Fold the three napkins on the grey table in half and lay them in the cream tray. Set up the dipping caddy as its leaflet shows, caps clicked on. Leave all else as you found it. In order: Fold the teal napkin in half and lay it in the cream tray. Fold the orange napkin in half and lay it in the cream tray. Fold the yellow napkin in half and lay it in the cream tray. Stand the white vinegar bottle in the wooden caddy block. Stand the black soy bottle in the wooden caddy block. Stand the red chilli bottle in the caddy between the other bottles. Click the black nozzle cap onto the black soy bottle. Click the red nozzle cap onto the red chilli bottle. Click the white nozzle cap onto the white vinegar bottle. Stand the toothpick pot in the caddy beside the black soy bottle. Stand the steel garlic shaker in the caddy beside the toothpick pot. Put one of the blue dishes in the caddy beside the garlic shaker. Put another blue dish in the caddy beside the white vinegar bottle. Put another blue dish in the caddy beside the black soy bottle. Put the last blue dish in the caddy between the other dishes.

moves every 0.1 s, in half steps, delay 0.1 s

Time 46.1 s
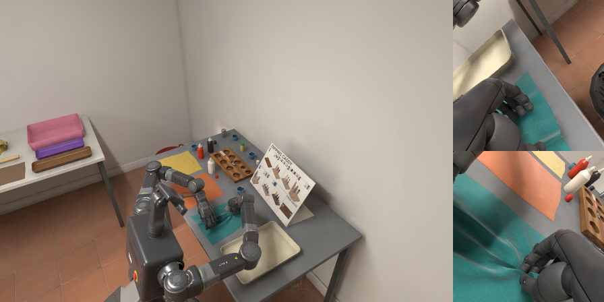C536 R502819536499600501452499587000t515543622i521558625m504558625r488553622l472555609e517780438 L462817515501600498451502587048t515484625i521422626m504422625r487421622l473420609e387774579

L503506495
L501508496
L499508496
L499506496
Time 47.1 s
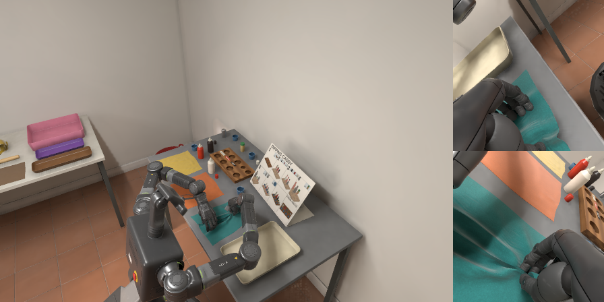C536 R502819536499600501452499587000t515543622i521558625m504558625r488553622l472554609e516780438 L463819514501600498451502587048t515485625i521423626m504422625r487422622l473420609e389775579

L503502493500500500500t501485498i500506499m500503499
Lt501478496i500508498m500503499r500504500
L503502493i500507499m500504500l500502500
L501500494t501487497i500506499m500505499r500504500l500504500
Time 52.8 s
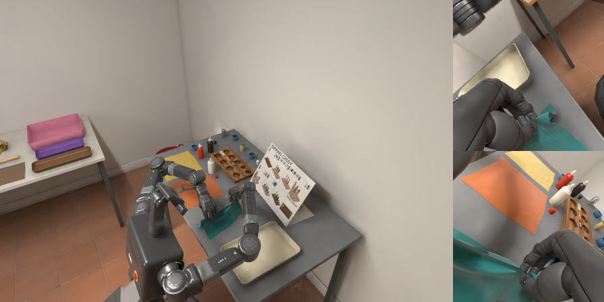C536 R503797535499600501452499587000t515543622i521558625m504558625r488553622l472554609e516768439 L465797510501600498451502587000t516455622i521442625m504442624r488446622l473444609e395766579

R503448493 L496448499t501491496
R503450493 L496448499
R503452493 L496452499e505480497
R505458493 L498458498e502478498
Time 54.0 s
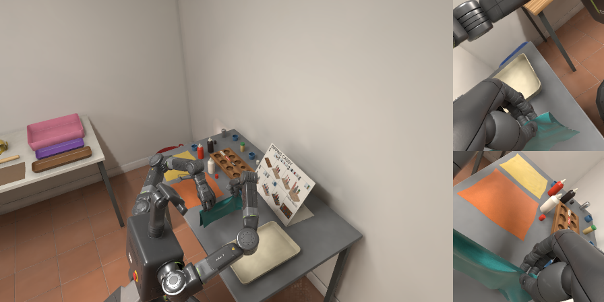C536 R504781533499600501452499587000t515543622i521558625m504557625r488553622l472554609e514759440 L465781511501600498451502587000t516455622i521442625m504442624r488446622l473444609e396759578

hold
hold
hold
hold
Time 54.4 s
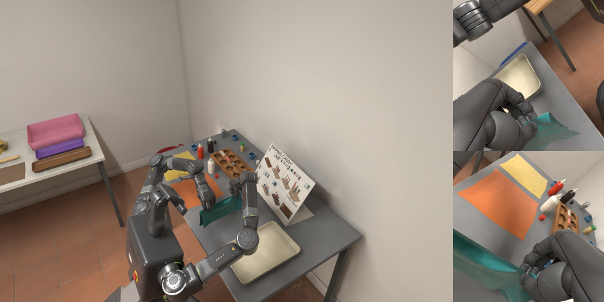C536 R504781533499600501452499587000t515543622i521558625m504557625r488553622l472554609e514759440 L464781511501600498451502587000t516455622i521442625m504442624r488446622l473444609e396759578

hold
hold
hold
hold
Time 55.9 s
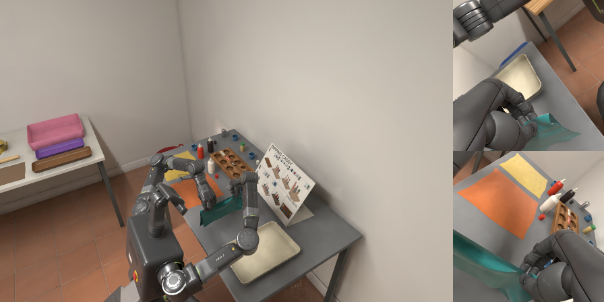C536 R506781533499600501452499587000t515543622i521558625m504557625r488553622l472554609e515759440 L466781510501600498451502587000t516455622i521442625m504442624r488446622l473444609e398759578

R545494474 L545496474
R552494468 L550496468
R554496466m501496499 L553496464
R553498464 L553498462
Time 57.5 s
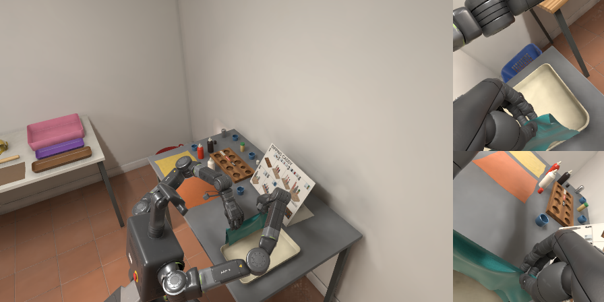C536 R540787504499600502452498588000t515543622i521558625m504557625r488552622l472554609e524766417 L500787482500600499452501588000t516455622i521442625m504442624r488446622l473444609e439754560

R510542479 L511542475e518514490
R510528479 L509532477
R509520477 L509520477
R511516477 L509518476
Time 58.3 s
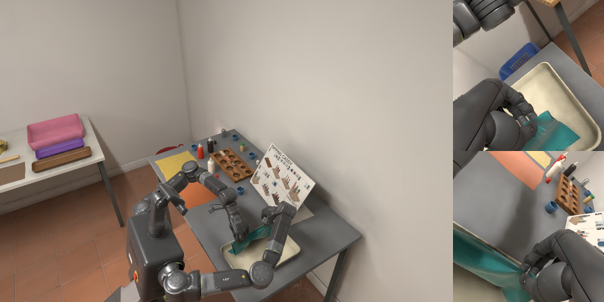C536 R545798495499600501452498588000t515543622i521558625m504557625r488552622l472554609e526772410 L505798473500600499452501588000t516455622i521442625m504442624r488446622l473444609e445757556

R511514475e502504483 L511514475
R511514477e503506485 L511514475
R511516477e501510485 L511518475
R511516477 L511518477
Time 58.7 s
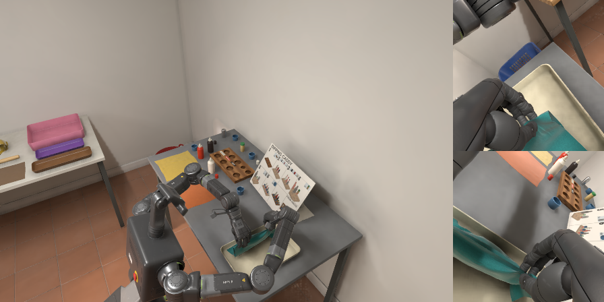C536 R548801490499600502452498587000t515543622i521558625m504557625r488552622l472554609e526774405 L508801468500600499452501588000t516455622i521442625m504442624r488446622l473444609e450759551

R510514479 L509516477
R507512484 L506514482
R506510489 L505512487
R503506493 L502508491
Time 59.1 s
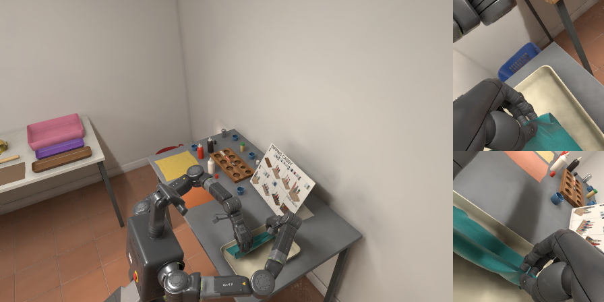C536 R550804486499600502452498587000t515543622i521558625m504557625r488552622l472554609e526775402 L510805464500600499452501588000t516455622i521442625m504442624r488446622l473444609e452760549

R501502496
hold
hold
hold
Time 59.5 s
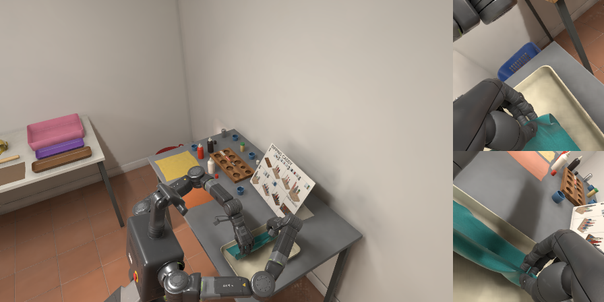C536 R550805485499600502452498587000t515543622i521558625m504557625r488552622l472554609e526776402 L510806463500600499452501588000t516455622i521442625m504442624r488446622l473444609e453760548

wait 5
R500500498 L499500496
R501502496 L501502494
R504508489 L504508489
R505510487 L505510487
R509514484 L506514482
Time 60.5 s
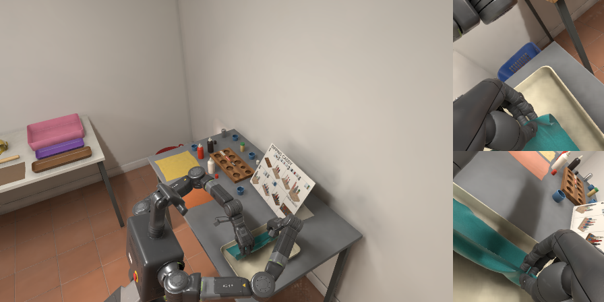C536 R551806484499600501452498587000t515543622i521558625m504557625r488552622l472554609e526776401 L511807462501600499452501588000t516455622i521442625m504442624r488446622l473444609e454760547

R508516482 L508516482e513504485
R508518482 L508520480
R508518482 L508520480
R510518481 L508518482
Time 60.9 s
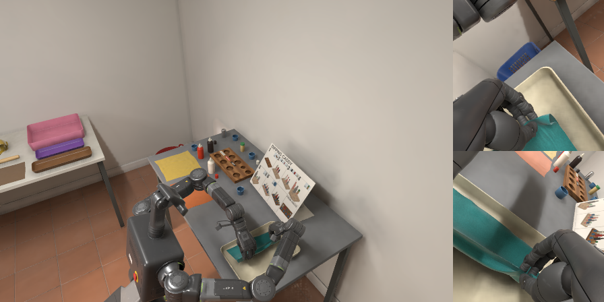C536 R553810481499600501452498587000t515543622i521558625m504557625r488552622l472554609e526778398 L513810459500600499452501588000t516455622i521442625m504442624r488446622l473444609e456761544

R508518482 L508518482
R508520482 L508520482
R508520482 L506520480
R509516484 L506518482
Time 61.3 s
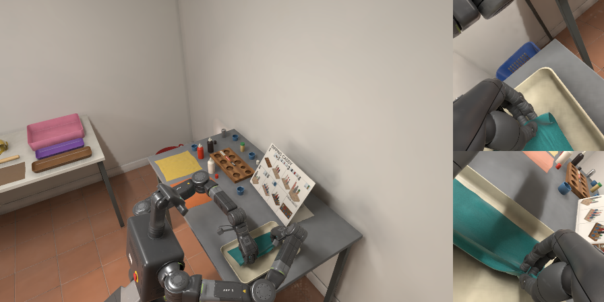C536 R555814477499600502452498587000t515543622i521558625m504557625r488552622l472554609e526781395 L515815455500600499452501588000t516455622i521442625m504442624r488446622l473444609e459764540

R505514487 L505516485
R504510489 L504512489
R502506491 L503508493
L499502496
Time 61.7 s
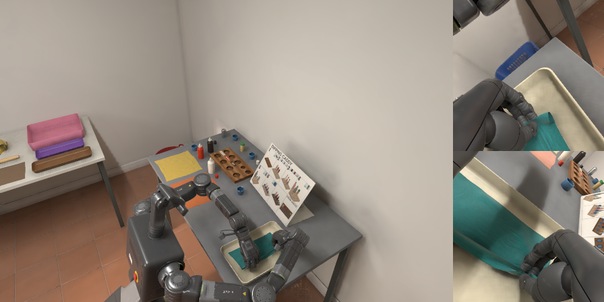C536 R556817474499600501452498587000t515543622i521558625m504557625r488552622l472554609e526782394 L517818452500600499452501588000t516455622i521442625m504442624r488446622l473444609e461765538

hold
R498498500
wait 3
Rt501508497i499492498r500501500l500501500 Lt501492497i499507497
Rt500501500i500496499m500499500r500504500l500504500 Lt500500499i499503499m501500500r500497500l499497500
Rt500493502i500501500m500503501r500507500l500506500 Lt499508502i500499500m500498501r500494500l500494500
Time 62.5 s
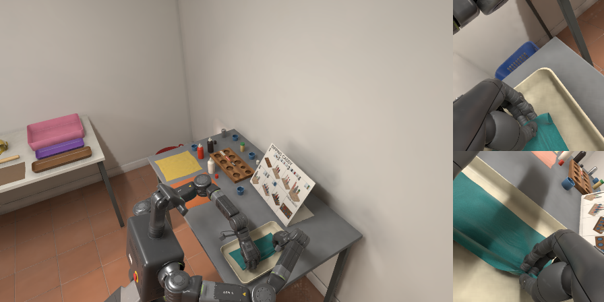C536 R557818473499600501452498587000t515543622i521558625m504557625r488552622l472555609e526782394 L517818451501600499452501588000t516455622i521442625m504443624r488446622l473444609e461766538

Rt500491502i500503500m500504500r500507500l500506500 Lt499511502i500498500m500497501r500494499l500494500
Rt500490501r500505500l500505500 L498498500t500511503i500497501l500496500
Rt500495501 Lt500506501r500498500
Rt500495500i500504500m500504500r500505500l500505500 Lt500506500i500495500m500495500r500494500l500495500
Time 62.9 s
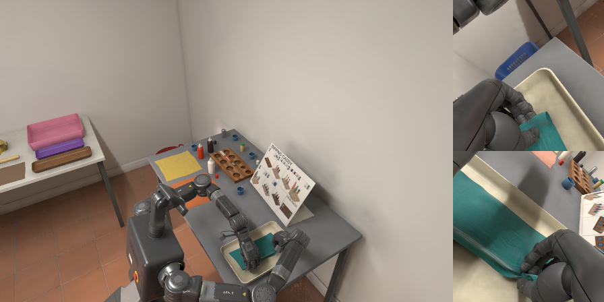C536 R557818473499600502452498588010t515535624i521560625m504560625r488560622l472561609e526782394 L517818451500600499452501588010t515465624i521441625m504440625r488440621l473438609e461766538

Rt500495500i500505500m500505500r500505500l500505500 Lt500505500i500495500l500494500
hold
hold
Rt500497500i500503500m500503500r500503500l500503500 Lt500502500i500497500m500497500r500498500l500498500
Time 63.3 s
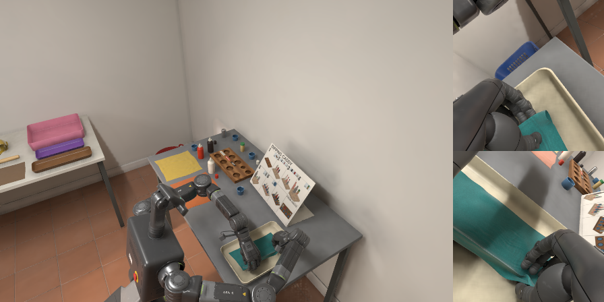C536 R557818473499600501452498587021t515529624i521565625m504565625r488565622l472567609e526782394 L517818451501600499452501588021t515471624i521435626m504435625r487435621l472432610e461766538

R499498496t500498500i500502500 L499496496t500502500r500498500
R503496493 L503496493
R506496489e502492498 L506496489
R507494484 L507494486
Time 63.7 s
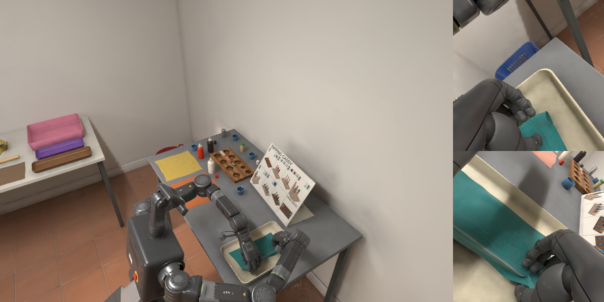C536 R557818473499600501452498587025t515527624i521567625m504568625r488568622l472570609e525783393 L517818451501600499452501588025t515473624i521433626m504433625r487433621l472431610e461766537

R506492482 L507492484
R507490484 L506490482
R507488484 L507488484
R505482487 L505484487
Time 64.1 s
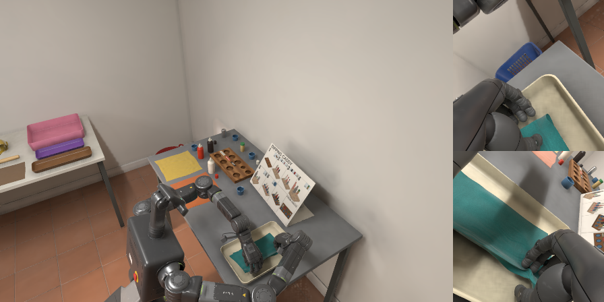C536 R559817469499600502452498587025t515527624i521567625m504568625r488568622l472570609e526781391 L519817447500600499452501588026t515473624i521433626m504432625r487432621l472431610e463766533

R504476489 L504476489e503484487
R501466496 L501468494
R498458500 L498458500
R493450508t500498500i500502500m500502500r500502500l500502500 L493450508t500502500i500498500m500498500r500498500l500498500
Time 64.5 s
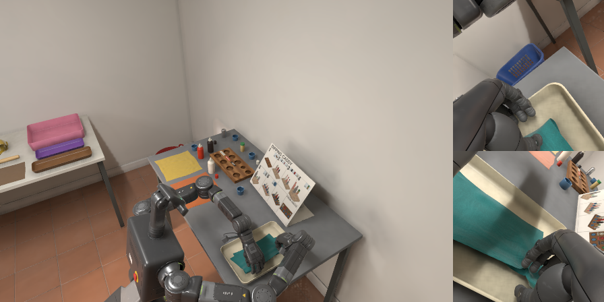C536 R560813467499600502452498588025t515527624i521567625m504568625r488568622l472570609e525779391 L520813445501600499452501588026t515473624i521433626m504432625r487432621l472431610e464763531

R488444513 L491442514
R485440518t500495500i500505500m500504500r500505500l500505500 L488440519t500505500i500496500m500496500r500495500l500495500
R484440522 L484442522
R486448519t500495500i500505500m500504500r500504500l500505500 L484450520t500505500i500496500m500496500r500496500l500495500
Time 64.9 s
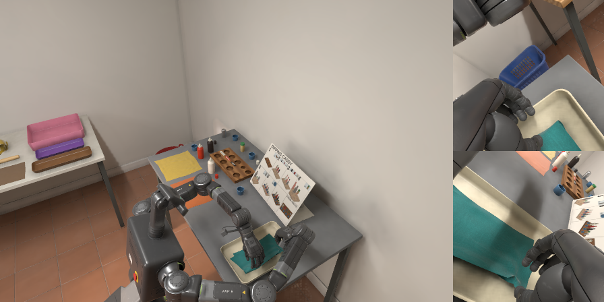C536 R559803469499600502452498587030t515524624i521570625m504570625r488570622l472572609e526775393 L519803447501600499452501588030t515476624i521430626m504430625r487430621l472428610e462759533

R487460517 L487460517i500497500m500497500r500497500e488480513
R490474512e501484514 L490474512
Re500490508
hold
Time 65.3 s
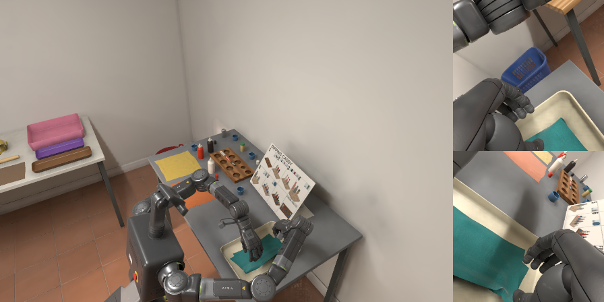C536 R557795473499600501452498587039t515520624i521574625m504574625r487574622l472577609e526771397 L517795451501600499452501588039t514480624i521426626m504426625r487425621l472423610e460754536

hold
L498498500
hold
hold
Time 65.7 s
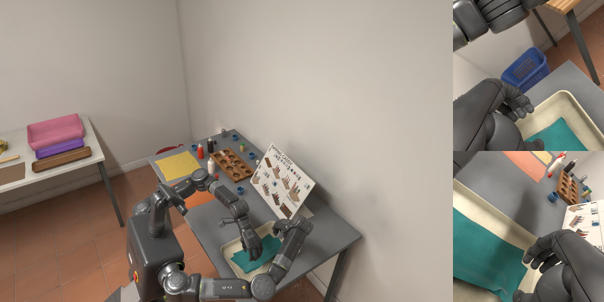C536 R557795473499600502452498587039t515520624i521575625m504574625r487574622l472577609e526771397 L517795451500600499452501588039t514480624i521426626m504426625r487425621l472423610e460754536

R495496503 L496496501
L497494503
R495496503
L497496503
hold
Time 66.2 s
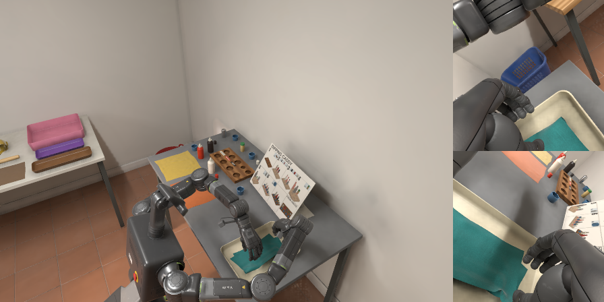C536 R557795473499600502452498587039t515520624i521575625m504574625r487574622l472577609e526771397 L517795451500600499452501588039t514480624i521426626m504426625r487425621l472423610e460754536

hold
R495510507502500502500
R495524513505500503500
R493544522507500505500
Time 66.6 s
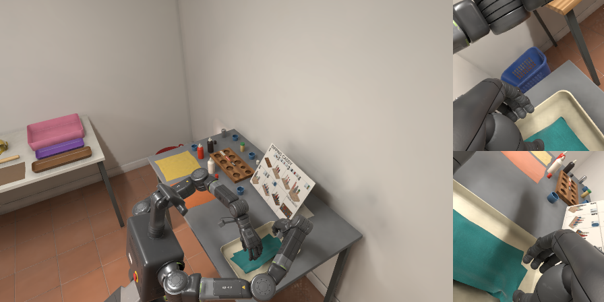C536 R557797475498600503452497587039t515520624i521575625m504574625r487574622l472577609e526772397 L517795451501600499452501588039t514480624i521426626m504426625r487425621l472423610e459754536

R494556528509500504500
R493566532510498506500
R493564532510500506500
R491552526509500504500e498530509
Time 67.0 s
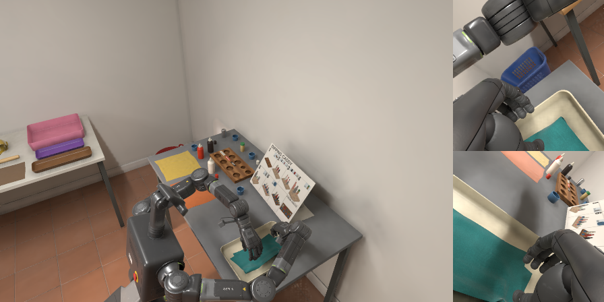C536 R556809481494599509451489587039t515520624i521575625m504574625r487574622l472577609e526780399 L517795451500600499452501588039t514480624i521426626m504426625r487425621l472423610e460754536

R494538520507500503500
R496526511504500501500
R497518505
R496512501
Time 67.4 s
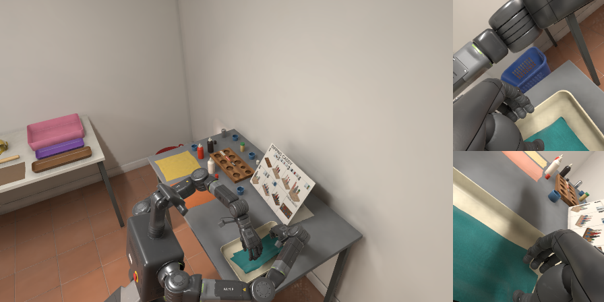C536 R555815483493599512452486587039t515520624i521575625m504574625r487574622l472577609e526783400 L517795451501600499452501588039t514480624i521426626m504426625r487425621l472423610e460754536

R496510499
R498508498
R498506500
R498502500
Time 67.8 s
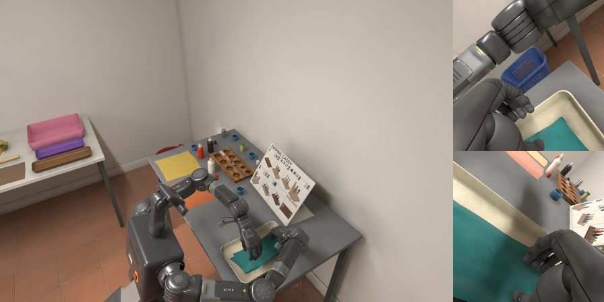C536 R555817483493599512452486587039t515520624i521575625m504574625r487574622l472577609e525784399 L517795451501600499452501588039t514480624i521426626m504426625r487425621l472423610e460754536

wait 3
R498498500
Rt500499501
R500498498
R501498496
R505500493
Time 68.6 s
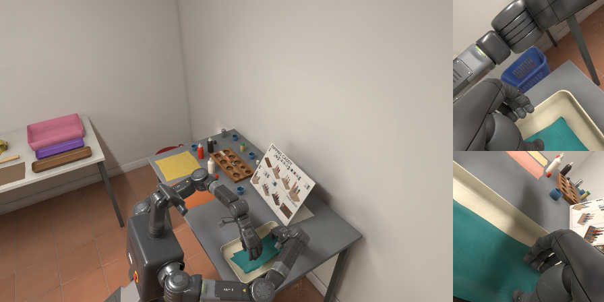C536 R556817483493599512452486587038t515521625i521575625m504574625r487574622l472577609e525784399 L517795451500600499452501588039t514480624i521426626m504426625r487425621l472423610e460754536

R504500491t499498500
R504500491t499497500
R504500491
R507500492t500496500
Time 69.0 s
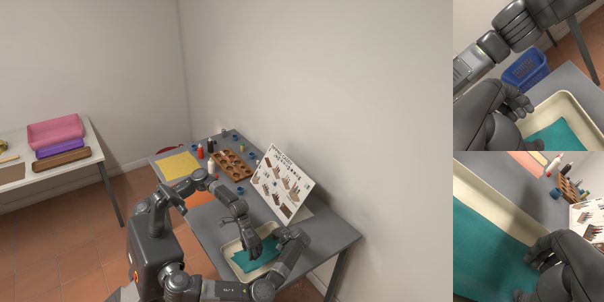C536 R557817481493599512452486587038t515521624i521575625m504574625r487574622l472577609e525784399 L517795451500600499452501588039t514480624i521426626m504426625r487425621l472423610e460754536

R507500492
R505500493
R504500491
hold
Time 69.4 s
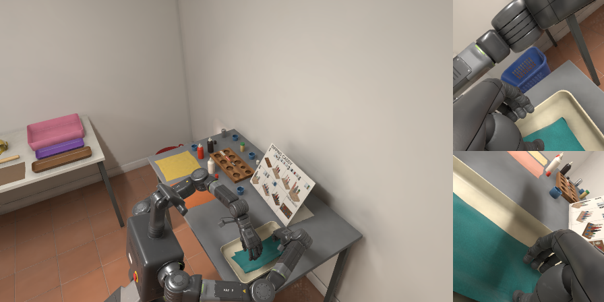C536 R558817480493599512452486587040t515519624i521575625m504574625r487574622l472577609e525784399 L517795451500600499452501588039t514480624i521426626m504426625r487425621l472423610e460754536

R503500493
hold
hold
hold
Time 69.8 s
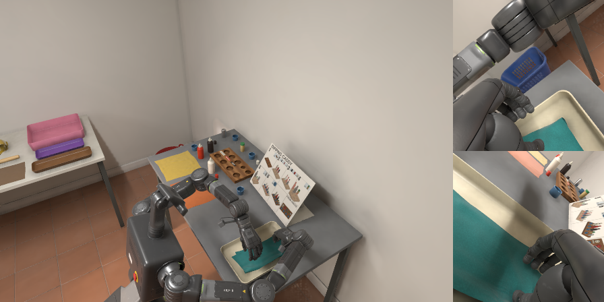C536 R559817479493599512452486587040t515519624i521575625m504574625r487574622l472577609e525784398 L517795451500600499452501588039t514480624i521426626m504426625r487425621l472423610e460754536

R498494500
R498488500
R498480500
R496472501t501500500r500499500l500499500
R496474501500500498500t500506499i500498500m500499500r500495500l500494500
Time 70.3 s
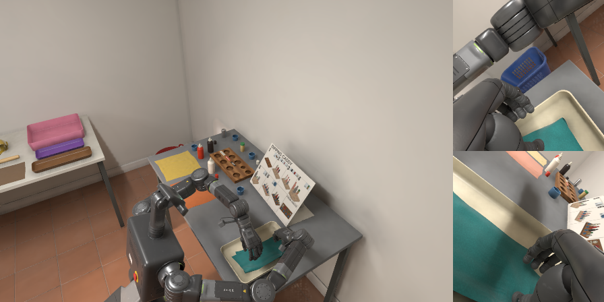C536 R559815479493599512452486587042t515517624i521575625m504574625r487574622l472577609e526783398 L517795451500600499452501588039t514480624i521426626m504426625r487425621l472423610e460754536

R495482503497500497500t500503500r500499500l500498500
R495482507493500495500t500503500
R492478512490500494500t500507499i500496499m500498500r500500499l501500500
R493474514489500494500t500501500i500499500m500501500r500499500
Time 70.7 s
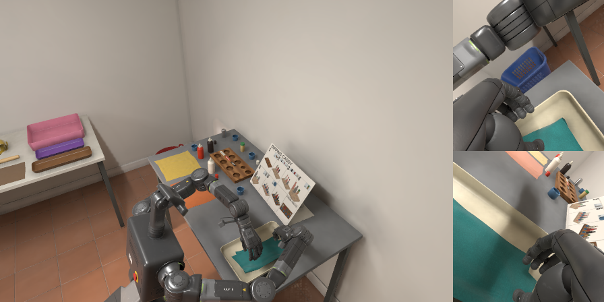C536 R559811480496600508452491587035t515522624i521572625m504573625r487573622l472574609e526780400 L517795451500600499452501588039t514480624i521426626m504426625r487425621l472423610e460754536

R493474514489500494500t500505499i500497500m500499500r500498500l500498500
R492474512489500494500t500499501i500500501m500498501
R492476512488500492500t500501500m500499500r500498500
R494480510490500494500t500507499i500496499m500498499r500499500l500499500
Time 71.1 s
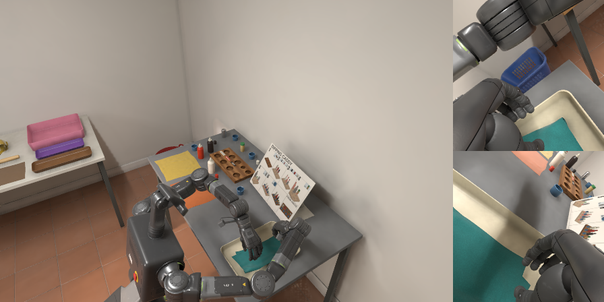C536 R558807482500600501451499587031t515524624i521570626m504571625r488570622l472573609e526776404 L517795451500600499452501588039t514480624i521426626m504426625r487425621l472423610e460754536

R495486507t500501500i500498500m500499500
R497492503498500498500t500498501i500499500m500498501
Rt500496501m500499501
Ri500501500m500499500
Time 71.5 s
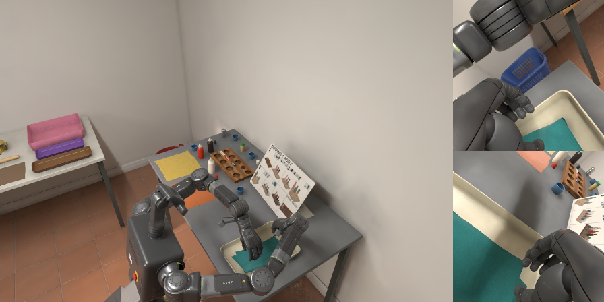C536 R558805483501600498451502587029t515525624i521568625m504570626r488570622l472572609e526774406 L517795451500600499452501588039t514480624i521426626m504426625r487425621l472423610e460754536

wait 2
R495502503e501494504 L491506504500498498500
R493506508 L486516509500494498500r500501500l500501500
R492514510 L475532518498490500500
R491520514 L470544523498488500500t501499500i500501500m500501500
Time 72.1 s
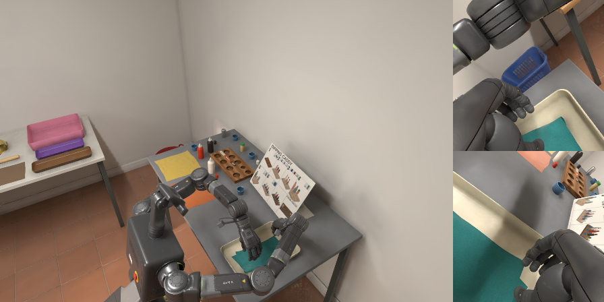C536 R558806483501600498451502587029t515525624i521569625m504569625r488570622l472572609e526774406 L516796452501600499450502587040t514480624i521426626m504426625r487425621l472423610e459754537

R491526516 L465554526498488498500r500501500
R491524516 L463554527498488498500m501500500l500501500
R491524514 L463554527498486498500t500495500i500503500m500501500
R491522514 L464552524498486500500t500499500i500501500m500501500e476506532
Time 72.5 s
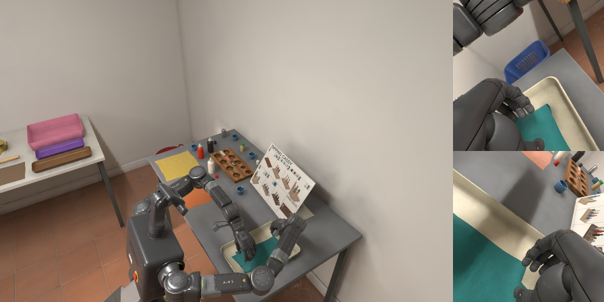C536 R556811487501600498451502587029t515525624i521569625m504569625r488570622l472572609e526777407 L510807457502600497443503582038t515480624i521427626m504426625r487426621l472425610e453758547

R492518512 L471542519500490500500e483508524
R494514510 L478528513500494500500e489506515
R495512505 L487520507
R497512503 L495516503
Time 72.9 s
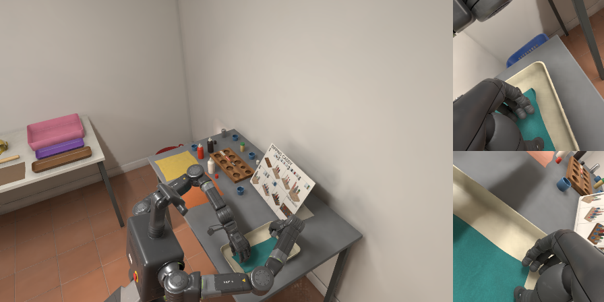C536 R555815489501600498451502587029t515525624i521569625m504569625r488570622l472572609e526778408 L505815461502600497438504578036t515478624i521428626m504427625r487427621l472425610e451759550

R498514498 L498514500
R498512498 L498512500
R498508498 L498508500
R496504501 L496506501
